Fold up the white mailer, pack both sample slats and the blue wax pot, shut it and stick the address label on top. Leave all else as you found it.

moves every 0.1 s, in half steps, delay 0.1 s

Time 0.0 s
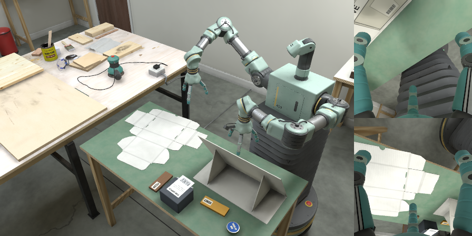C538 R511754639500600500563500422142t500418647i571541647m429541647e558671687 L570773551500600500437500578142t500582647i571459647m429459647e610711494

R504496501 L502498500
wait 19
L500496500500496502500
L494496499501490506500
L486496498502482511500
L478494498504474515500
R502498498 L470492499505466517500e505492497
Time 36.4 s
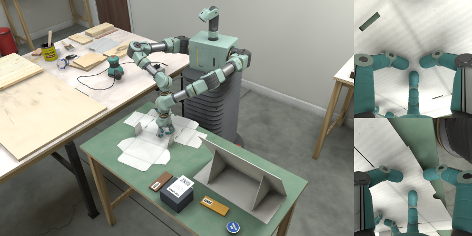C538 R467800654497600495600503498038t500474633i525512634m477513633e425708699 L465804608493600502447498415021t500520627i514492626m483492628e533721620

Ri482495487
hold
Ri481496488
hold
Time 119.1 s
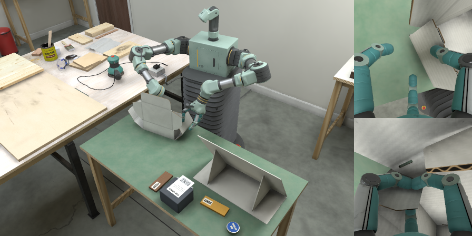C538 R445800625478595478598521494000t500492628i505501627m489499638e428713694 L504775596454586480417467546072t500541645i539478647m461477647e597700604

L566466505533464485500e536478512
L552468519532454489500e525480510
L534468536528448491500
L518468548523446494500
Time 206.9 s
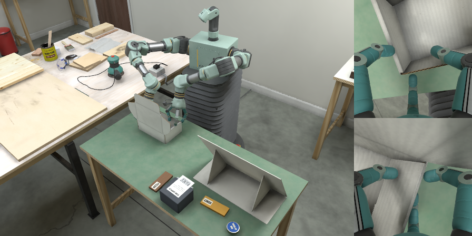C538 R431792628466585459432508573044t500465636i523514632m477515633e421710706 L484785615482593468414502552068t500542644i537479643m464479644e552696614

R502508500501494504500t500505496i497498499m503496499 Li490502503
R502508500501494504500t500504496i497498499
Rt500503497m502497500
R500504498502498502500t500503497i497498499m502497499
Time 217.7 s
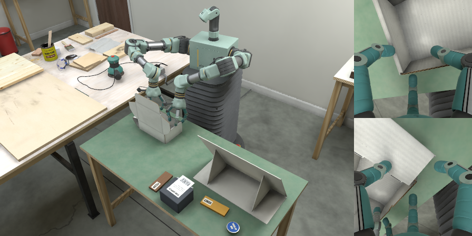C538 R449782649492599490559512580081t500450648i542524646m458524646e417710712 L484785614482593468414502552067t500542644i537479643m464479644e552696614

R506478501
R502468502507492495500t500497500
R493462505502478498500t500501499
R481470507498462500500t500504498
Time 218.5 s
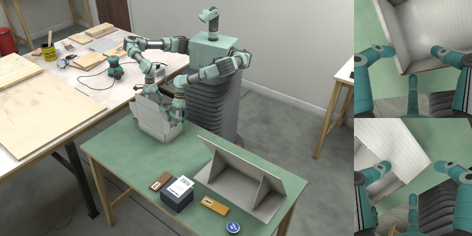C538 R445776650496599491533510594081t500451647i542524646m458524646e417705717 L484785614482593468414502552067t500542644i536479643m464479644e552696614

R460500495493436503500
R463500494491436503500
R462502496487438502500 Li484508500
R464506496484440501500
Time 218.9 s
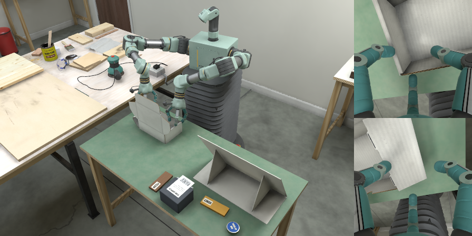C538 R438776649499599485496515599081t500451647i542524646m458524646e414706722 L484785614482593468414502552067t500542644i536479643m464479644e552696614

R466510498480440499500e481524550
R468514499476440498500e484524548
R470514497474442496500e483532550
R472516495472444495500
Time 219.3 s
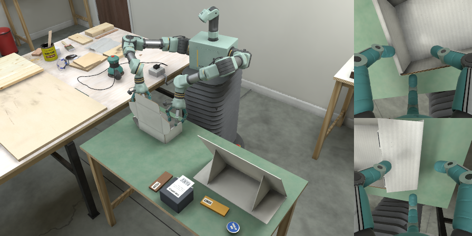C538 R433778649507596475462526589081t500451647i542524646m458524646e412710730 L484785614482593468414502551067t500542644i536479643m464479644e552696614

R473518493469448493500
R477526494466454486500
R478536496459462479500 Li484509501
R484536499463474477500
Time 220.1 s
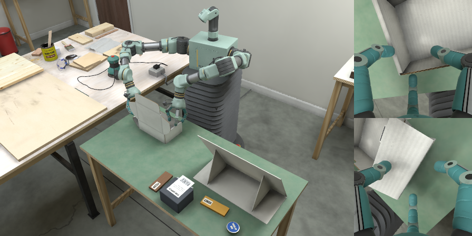C538 R427785648533581452439557555081t500451647i542524646m458524646e408726745 L484785615483593467414502551068t500542644i536478644m464479644e552696614

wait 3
R500500500
hold
Li484509500
Li484509499
hold
hold
R508504491495500493500
R517510483490500490500
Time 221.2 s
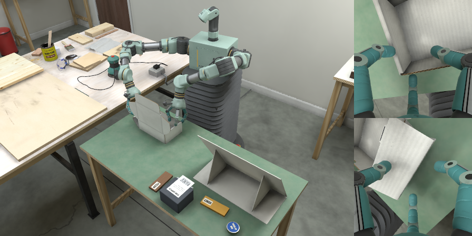C538 R427785648533581452439557555081t500451647i542524646m458524646e408726745 L484785614483593467414502551067t500542644i536479643m464479644e552696614

R523508471489500492500
R526498466493504503500t500504500i497499500m503498500 Li485509500
R525490462499508518500t500508499i490495499m510494499
R521486459503514531500t500517497i478488495m521488495
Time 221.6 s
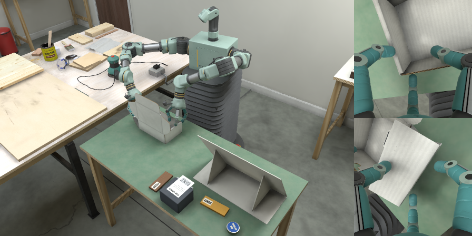C538 R430786644535578448442562552080t500451647i542524646m458524646e408728744 L484785614483593467414502551067t500542644i536479643m464479644e552696614

R516486456503520539500t500526493i468482489m532482489
R512486455503524541500t500529489i467481482m534480482
R507490459503526539500t500522489i476486483m525485483
R504494462502524537500t500513489i484491476m517489475
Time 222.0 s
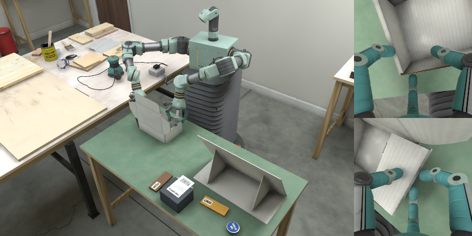C538 R432784637514583447436549559019t500477641i512507637m487509638e409722736 L484785614483593467414502551067t500542644i536479643m464479644e552696614

R504498466501522533500t500505490i496498489m504497488
R503502468501520531500t500501492i498502495m501501494e522472433 Li485508500
R506506475509516532500t500497500i504505504m496504503e527470423
R506510479516514535500t500496502i505506506m495505505e535466413
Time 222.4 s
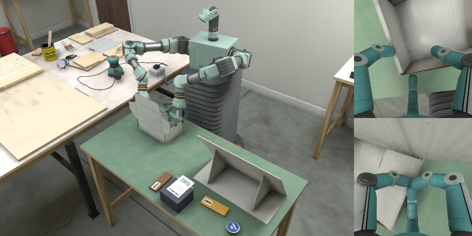C538 R432784631490584447436535568001t500488629i507501624m493502625e412717725 L484785614483593467414502551067t500542644i536479643m464479644e552696614

R507520485519510534500t500487505i516511508m485510508e536474417
R506526489518506527500t500494503i509506506m489506507
R505532495515502521500t500486504i513508503m479508507
R502540498512498514500t500497501i503502501m481507510
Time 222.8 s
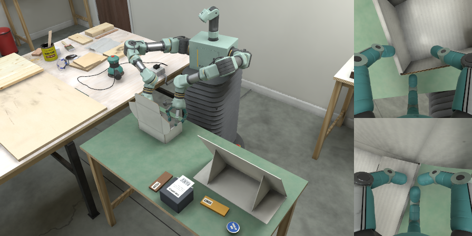C538 R432785629473585455436519574016t500480632i515508631m492508626e417711712 L484785614482593467414502551067t500542644i536479643m464479644e552696614

R500546500509498510500t500495500i504502500m474508512
R500548502507498507500t500493500i497499499m482503513
R499548504507496505500t500496500i494497497m489500512
R501546504m490499513 Li484508499
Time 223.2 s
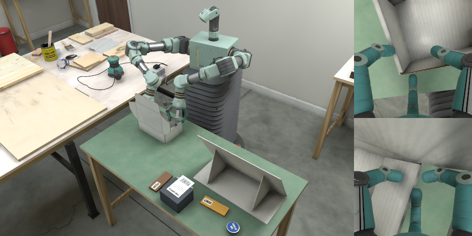C538 R432787629465584459434509575026t500472633i521512632m495510618e419710708 L484785615482593468414502551068t500542644i537480643m464479644e552696614

R500542502504496503500t500502500
R500538498504496503500t500502499m486501517 Li483508499
R498536498504494503500t500502498i499499500
R499534496504494503500t500502498
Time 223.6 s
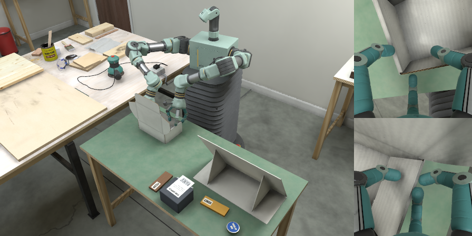C538 R433789630464584459433507574021t500470633i516509630m502507613e420711707 L484785615482593468414502551068t500542644i537479643m464479644e552696614

R499534496i499499500
Li482508499
hold
Li482508498
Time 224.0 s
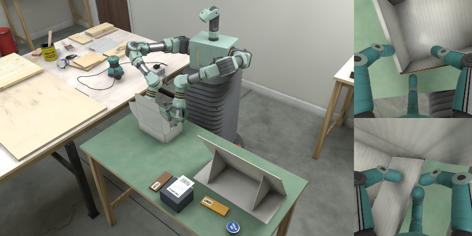C538 R433789630464583458431506572020t500471632i515509630m504506612e420712707 L484785615482593468414502552068t500542644i537479644m464479644e552696614

Rm482502520
Li481508498
R499526496506496501500m493503511
R500520500512490502500t500499500m499500500
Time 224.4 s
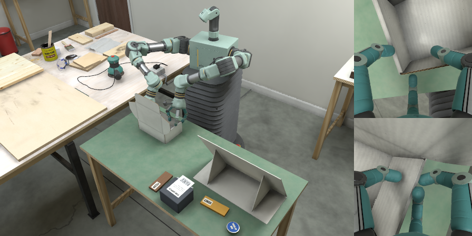C538 R433790630464583458431506572020t500471632i515509630m504506611e419712707 L484785615482593468414502552068t500542644i537479643m464479644e552696614

R500516502517482505500t500499501i501500500
R499510504519474505500i501500500m498500502
R499506506519470509500m498500504
R499506508518466511500i501500500m496501506
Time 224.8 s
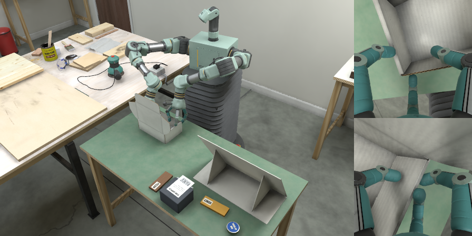C538 R433791630465585461425499566022t500470632i516510630m506506607e420710707 L484785614482593468414502551066t500542644i535479642m464479644e552696614

R499506508518466511500t500500501i506502501m490505512
R499508508517468509500i506502501m487506514 Li484507500
R499508506513474506500t500499501i501499501m480502524
R499508504t500502499i494496499m488497516 Li484507501
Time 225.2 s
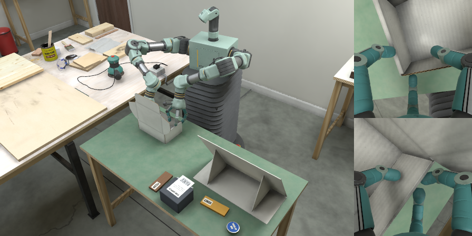C538 R432791631467587463414489550026t500469634i519512631m500509615e421708707 L484785614482593468414502552067t500542644i535479642m464479644e552696614

R500508500502498502500t500503499i493495498m495496508
R500512498496508499500t500504499i493496498m502496500
R503514496490518496500t500504498i495496497m505497497
R503514494485526491500t500504498i496497498m505497498
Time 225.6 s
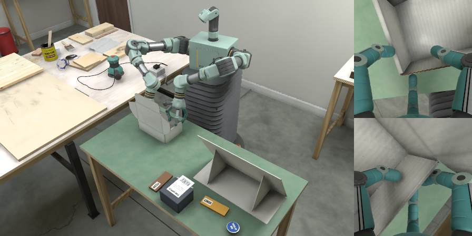C538 R432793632467587464412486546023t500470633i514509630m489507630e421708707 L484785614482593468414502552067t500542644i536479643m464479644e552696614

R501510492481534491500t500503498
R502506490478538488500t500501499i500499501m500500501
R502502490481534491500t500499500i502500502m498500502
R501500492487522494500t500498501i503501503m496499502
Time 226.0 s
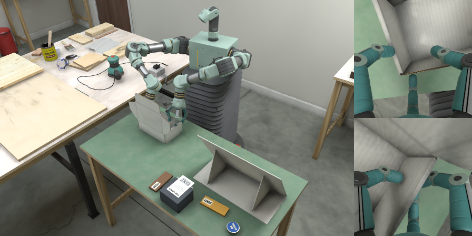C538 R432795631465585461421496562016t500473631i511507628m493506629e420712706 L484785614482593468414502552067t500542644i536479643m464479644e552696614

Rt500498501i503501502
Ri503501502m497499502 Li483509501
Rt500499500m497499502
Rt500499500i502501501
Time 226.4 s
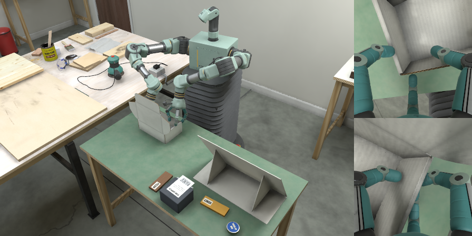C538 R432794630464584460428502569022t500471632i514508631m491508630e419714707 L484785614482593468414502552067t500542644i536478643m464479644e552696614

Rm497499501 Li483509500
hold
Ri501500500
R500502500m499498500
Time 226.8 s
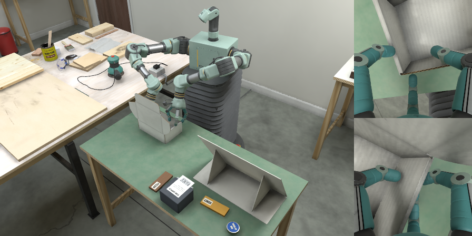C538 R432795630464584460428502569025t500470632i515509632m489509632e419714706 L484785614482593467414502551067t500542644i536479644m464479644e552696614

R502510500504498503500t500504499i495497497m504495497
R502520502508496503500t500509496i489494492m509492492 Li484509500
R502526502509494506500t500514493i484490487m515489487 Li484509499
R502522500509496506500i487492490m512490490
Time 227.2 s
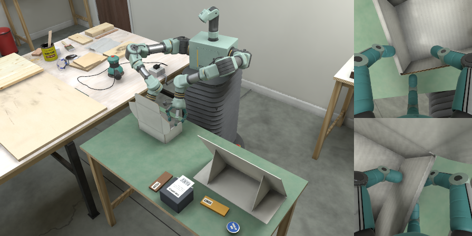C538 R432796630463584461427500568019t500473631i512507630m492508629e420714706 L484785614482593467414502551067t500542644i536479644m464479644e552696614

R505516497507496505500t500512496i487492492m512490493
R509512495507498505500t500508499i485493492m513491492
R507512495508498503500t500508499i483491489m514490490
R507512497508498503500t500509497i482490487m516488486 Li484509499
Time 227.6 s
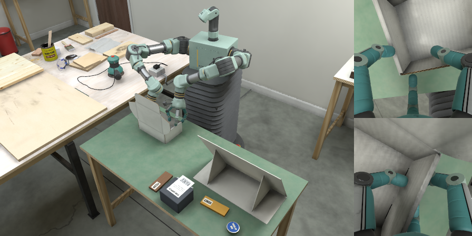C538 R432798631461585464426495567006t500483628i509505629m497505628e421715704 L484785614483593467414502551067t500542644i536479643m464479644e552696614

R505514497508498503500t500510496i481489485m517487484 Li484509499
R505516497507498505500t500511495i480488484m518487483
R505518497507498505500t500513494i479488483m519486482
R505518497507498505500t500513493i478487482m520486481
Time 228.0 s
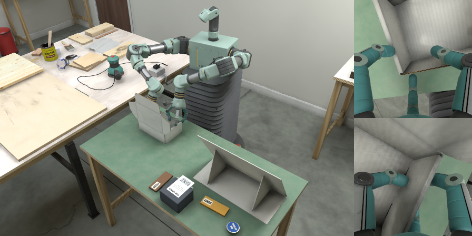C538 R432798631459585466426491567006t500483629i508505630m497505630e422714702 L484785614482593467414502551067t500542644i536479643m464479644e552696614

R505520497508498503500t500514492i477486480m521485479
Ri477486478m521484477
Rt500514491i477485477m522484476
Rt500514492
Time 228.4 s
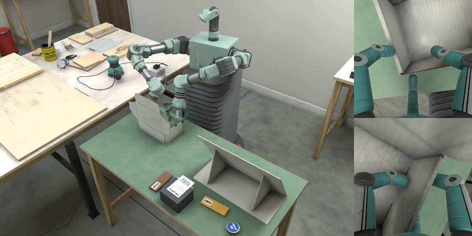C538 R432798631458585468426489567005t500484629i508506631m497506631e423713700 L484785614482593468414502551067t500542644i536479643m464479644e552696614

hold
Li484508499
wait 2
R502518500501498508500t500513493i478486479m521484478
R502514500500496514500t500511495i480487483m518485482
R500512500499496520500t500509496i482488485m516487484
R500510500498494522500t500508497i484489487m515487486
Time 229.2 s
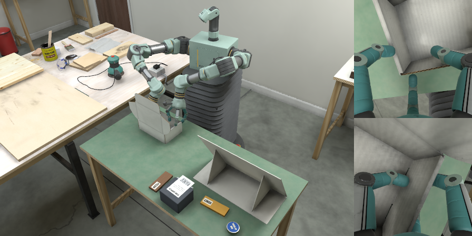C538 R432798631455583467427487567005t500484629i508506632m497506632e424713699 L484785614482593468414502551067t500542644i536479643m464479644e552696614

R500508502496494524500t500507497m514488487
R498506502496494524500i486490488
R498506502496496522500t500507498m513489488e526494468 Li484507500
R498508502499496520500t500507498i487491489
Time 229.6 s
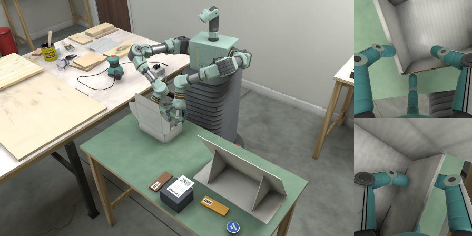C538 R432797631446576464427480565005t500484629i507506632m497505632e426712696 L484785614482593468414502551067t500542644i536480643m464479644e552696614

R498510502499496518500t500506498
R498514502499498518500m512490489
R497518504497498516500
R497524504498500514500
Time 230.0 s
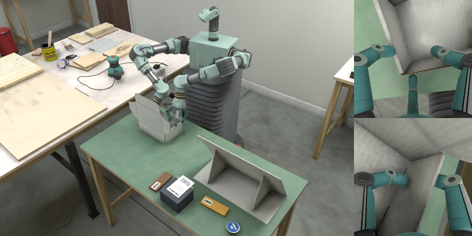C538 R432797631442572462427474563005t500482630i507506633m496504633e429710693 L484785614482593468414502551067t500542644i536480643m464479644e552696614

R497530504498500514500
R497536504i488491489e526518466
R497540506496502513500e531518461
R497544506495502515500e534520457 Li484507501
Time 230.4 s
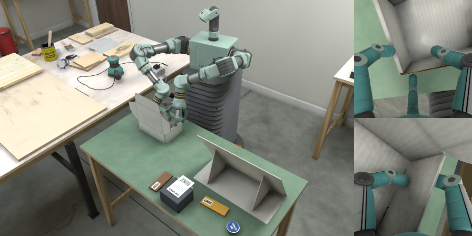C538 R432797631441571462427473562006t500482630i507506633m496504633e430710692 L484785614482593468414502552067t500542644i536479643m464479644e552696614

R497546506e531526459 Li483507500
R497548506e529528460
hold
hold
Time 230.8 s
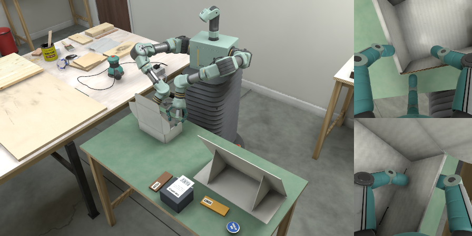C538 R432797631442571461426473561006t500482630i507506633m497504632e431708691 L484785615482593468414501552068t500542644i537479644m464479644e552696614

Li482507499
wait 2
R497538504496506511500i488492490m511491490
R497530504495506505500t500506498i489492491 Li481507499
R498522502494508501500m510492491
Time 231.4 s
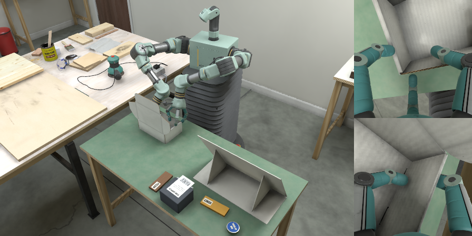C538 R432798631443572461426474561006t500482630i508506633m497504632e431708691 L484785615482593468414502552068t500542644i537479644m464479644e552696614

R500512500492508497500 Li481507499
R500510498490506488500i489493492 Li482507499
R500508498487504480500m509492492
R500506498485502471500t500505498
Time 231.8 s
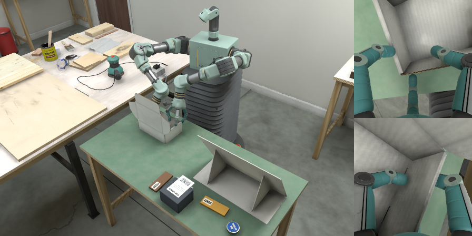C538 R432798631446575462426480564005t500482631i508505633m497504632e429708694 L484785614482593468414502552067t500542644i536479643m464479644e552696614

R502504500484502465500m509492492
R502502500482500462500
R502502500480498460500i489493492
R502502500479494458500t500505497i488492491m510491491
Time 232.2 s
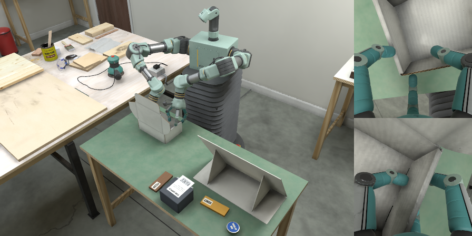C538 R432798631459580457427499568005t500484631i508505633m497505633e422712703 L484785614482593468414502552067t500542644i535479643m464479644e552696614

R502502500479492458500
R502502500477490457500t500506497m510490491 Li484507500
R502502500476492459500
R502500500477492457500e473538573
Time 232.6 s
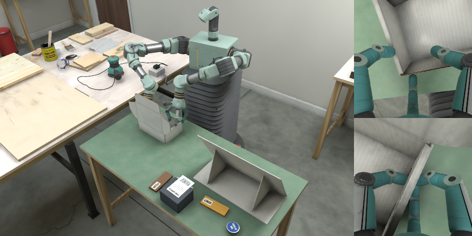C538 R433799631479583448428523566006t500482632i509505633m498505632e414718716 L484785614482593468414502552067t500542644i535478643m464479644e552696614

R502498498478494460500t500508495
R504498499485496471500
R505496497
R505496497t500510493i486494492 Li484509500
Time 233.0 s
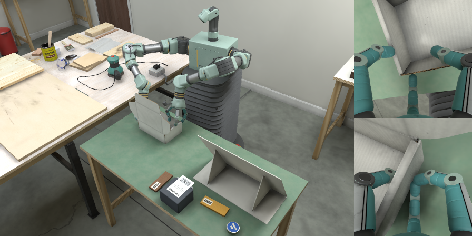C538 R433799632498579438434546560007t500480634i510504633m499505632e411723727 L484785614483593467414502552067t500542644i536478643m464479644e552696614

Rm507491493
Li485509500
hold
L507520505
R505498497 L507498505
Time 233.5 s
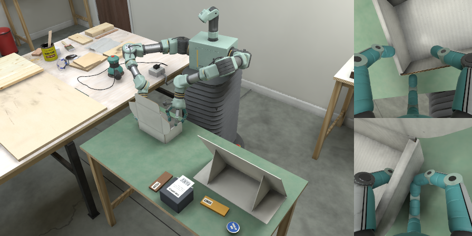C538 R433799632500578437435548559007t500480634i510504633m499505632e410724728 L484785614483593468414502551067t500542644i536479643m464479644e552696614

Rt500511492m507491494 L505476505e513486498
R502500498 L503456505
L498446510510500504500
L493448515512498510500i501500500
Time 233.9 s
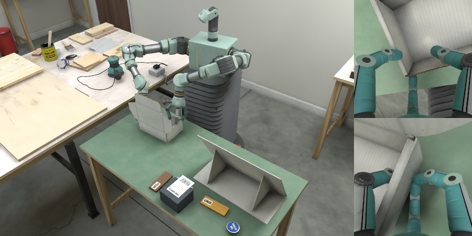C538 R433799631500578437435548559007t500480634i510503633m499504633e410724728 L484781615484594472415501552057t500542644i523486643m464479644e554693615

Ri486494491m508491491 L485462526517496519500i511495501
Rt500509493i488495492m507492492 L476478532522494526500i514493501
Rt500507495i489496494m506493494 L471490538525494531500i512494500
L467494541527494533500
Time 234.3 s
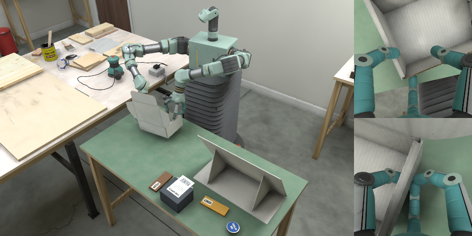C538 R433799631500578437435548559006t500481633i509503633m499504633e410724729 L481775619474595480414487549064t500541644i531482644m464479644e558692613

L464496547525494533500
Rt500508495i488496493m507493493 L457496551522494528500i501499500
Rt500507496i489496494m506493494 L447500558515496521500
L436504564
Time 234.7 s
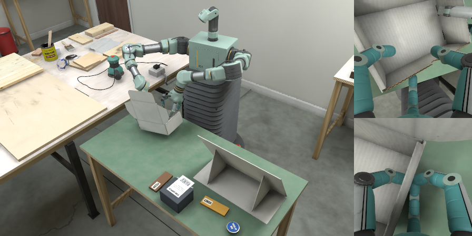C538 R433799631500578437435548559006t500481632i509503634m499504633e410724729 L473774627458591492416465543067t500542644i536480644m464479644e561699609

L432510564
Ri490496493 L435516560
L447524550
L463532538
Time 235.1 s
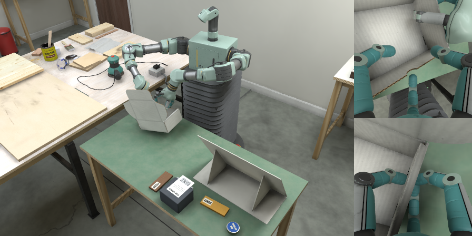C538 R433799631500578437435548559005t500481632i509503634m498504633e410724729 L462776638456589494417462542067t500542644i536479644m464479644e551702613

L478530525
R504498501
hold
L502500500
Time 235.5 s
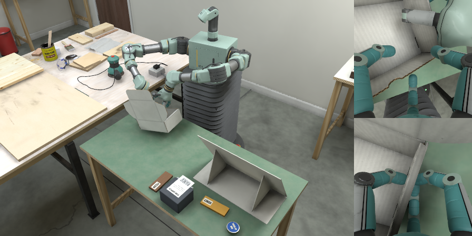C538 R433799631500578437435548559005t500481632i509503634m498504633e410724729 L457781642456589494417462542067t500542644i536479644m464479644e544706616

hold
hold
hold
hold
R506496503 L504496501
